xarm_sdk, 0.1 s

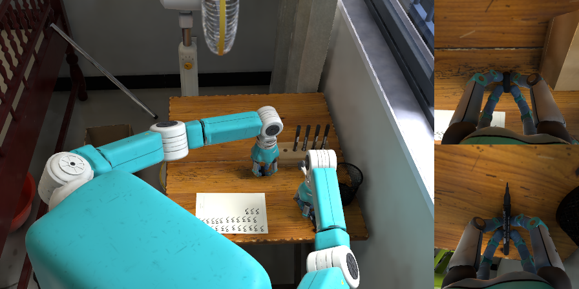R 561 -80 677, 0 0 -100, 18 -98 0, 19, tips 0 -16 123, 17 0 123, 0 16 123, -16 0 123. L 603 113 678, 1 0 -100, 100 -7 1, 19, tips 0 16 124, 16 0 124, 0 -16 124, -17 0 124. Base. Camera -204 -346 1773, 53 43 -73, 62 -78 0
right.set_servo_cartesian([560.7, -80.0, 677.4, 179.8, 0.0, 10.2])
right.set_gripper_position(126)
right.move_thumb(0.0, -15.8, 123.2)
right.move_index(16.8, 0.0, 123.2)
right.move_middle(0.0, 16.3, 123.3)
right.move_ring(-16.4, 0.0, 123.2)
left.set_servo_cartesian([603.1, 113.0, 677.9, 179.6, -0.2, 85.8])
left.set_gripper_position(125)
left.move_thumb(0.0, 15.7, 124.0)
left.move_index(16.4, 0.0, 123.8)
left.move_middle(0.0, -16.2, 123.6)
left.move_ring(-16.5, 0.0, 123.6)
base.move(0.0, 0.0, 0.0)

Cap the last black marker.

right.set_servo_cartesian([560.7, -80.3, 673.6, 179.9, 0.2, 10.2])
right.set_gripper_position(14)
right.move_thumb(0.0, -11.8, 121.2)
right.move_index(10.8, 0.0, 120.2)
right.move_middle(0.0, 10.3, 120.3)
right.move_ring(-10.4, 0.0, 120.2)
left.set_servo_cartesian([602.2, 113.6, 673.4, 180.0, -0.2, 85.9])
left.set_gripper_position(11)
left.move_thumb(0.0, 5.7, 119.0)
left.move_index(2.4, 0.0, 116.8)
left.move_middle(0.0, -3.2, 116.6)
left.move_ring(-3.5, 0.0, 116.6)
